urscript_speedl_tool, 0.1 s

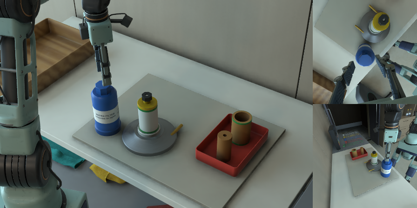R -189 889 1243, 0 100 -1, 29 -1 -96, 66. Base. Camera 1116, -2 63 77, 100 4 0

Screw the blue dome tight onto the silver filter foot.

speedl(in_tool([-0.003, -0.003, -0.001, 0.00, 0.00, -0.16]), a=5)
rq_move(133)
set_base([0.000, 0.000, 0.00])
